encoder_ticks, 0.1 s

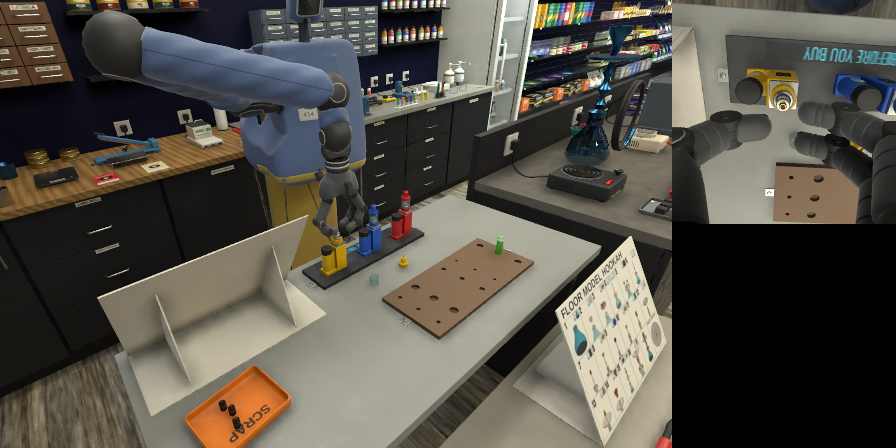R joints 115 38 -114 129 -72 10 76, 586 -160 139, 0 0 -100, -22 98 0, 21, tips 0 -22 159, 15 21 160, -15 20 160. Torso joints 688. Base. Camera 1379 -538 640, -80 37 -48, 44 89 -5
3355,2485,751,3520,1229,2160,2911,21,0,-22,159,15,21,160,-15,20,160,688,0,0,2048

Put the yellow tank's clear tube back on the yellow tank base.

3344,2462,738,3483,1243,2155,2896,35,0,-30,159,15,29,160,-15,28,160,688,0,0,2048
